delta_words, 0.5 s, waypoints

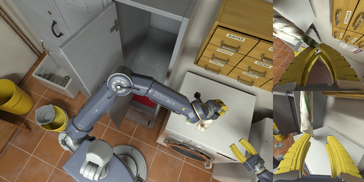R 590 1116 135, -45 20 87, 89 0 45, 49. L 433 883 278, 79 57 23, 42 -77 47, 0. Camera 2229, -1 92 39, 100 1 0

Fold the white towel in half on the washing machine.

R left 4 down 1 near 5 tipaway 1 ccw 5 tipleft 1 close 3 L right 12 down 3 near 26 tipaway 14 cw 14 tipright 5 open 1
